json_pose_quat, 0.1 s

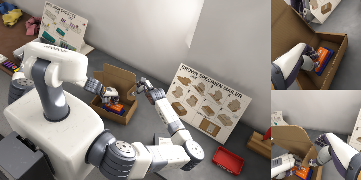R 579 41 169, -13 73 -67, 98 17 0, 67, tips 16 3 124, 21 84 125, 4 84 125, -12 85 122, -28 87 109. L 481 132 63, 1 0 -100, -92 39 -1, 13, tips 15 -34 123, 20 -61 124, 4 -63 125, -12 -65 122, -28 -67 109. Base. Camera -203 -427 1134, 59 35 -73, 57 -82 6
{"right": {"position": [0.579, 0.041, 0.169], "rotation": [0.311, -0.588, -0.700, -0.260], "gripper": 0.067, "thumb": [0.016, 0.003, 0.124], "index": [0.021, 0.084, 0.125], "middle": [0.004, 0.084, 0.125], "ring": [-0.012, 0.085, 0.122], "little": [-0.028, 0.087, 0.109]}, "left": {"position": [0.481, 0.132, 0.063], "rotation": [0.001, -0.553, 0.833, -0.003], "gripper": 0.013, "thumb": [0.015, -0.034, 0.123], "index": [0.020, -0.061, 0.124], "middle": [0.004, -0.063, 0.125], "ring": [-0.012, -0.065, 0.122], "little": [-0.028, -0.067, 0.109]}, "base": [0.000, 0.000, 0.000]}

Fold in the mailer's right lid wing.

{"right": {"position": [0.594, 0.061, 0.170], "rotation": [0.297, -0.624, -0.668, -0.276], "gripper": 0.062, "thumb": [0.018, 0.008, 0.124], "middle": [0.004, 0.085, 0.125]}, "left": {"position": [0.480, 0.133, 0.057], "rotation": [-0.001, -0.554, 0.833, 0.001], "gripper": 0.018, "thumb": [0.015, -0.030, 0.124], "index": [0.021, -0.063, 0.125], "middle": [0.004, -0.064, 0.125], "little": [-0.028, -0.068, 0.109]}}
